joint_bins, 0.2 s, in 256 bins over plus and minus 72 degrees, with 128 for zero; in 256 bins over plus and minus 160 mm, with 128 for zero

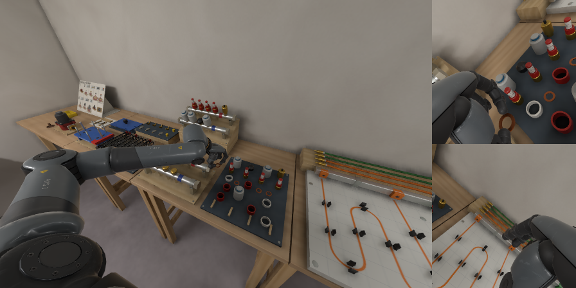R joints 74 138 -42 134 121 -68 27, 402 -365 403, -1 0 -100, 100 0 -1, 96, tips 17 -13 122, 29 106 123, 6 107 125, -18 107 121. L joints 44 76 -52 120 59 -54 39, 583 208 113, -1 0 -100, -93 37 1, 10, tips 15 -27 108, 25 -62 109, 6 -45 64, -14 -42 57. Torso joints 667. Base. Head 22 36. Camera 132 33 578, 75 30 -58, 37 -93 0

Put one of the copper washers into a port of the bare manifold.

128 128 128 128 128 128 128 255 128 128 128 128 128 128 128 128 128 128 128 128 125 137 132 125 134 131 125 0 128 128 128 128 128 128 128 128 128 128 128 128 128 128 128 128 128 128
